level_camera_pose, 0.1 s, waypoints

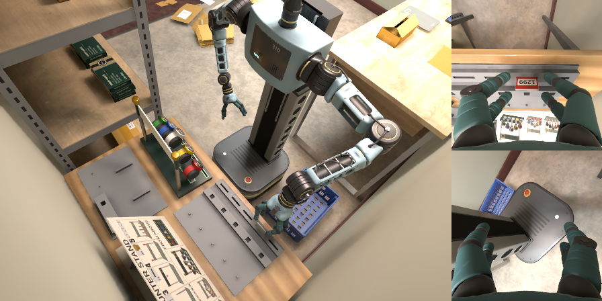R 170 1318 1067, 34 79 -51, -89 45 11, 112, tips 19 -66 131, 19 66 131, -19 66 131, -19 -66 131. L 232 970 311, -29 93 -24, 63 0 -77, 51, tips 19 34 131, 19 -33 131, -19 -33 131, -19 33 131. Base. Camera 1880, 8 85 52, 100 -9 0
R542829517534579449411545511112t500500500i500500500m500500500r500500500 L558743328471593476563500423051t500500500i500500500m500500500r500500500 B500500500

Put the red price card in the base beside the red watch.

L558746328471593476563500423051t500499500m500499500
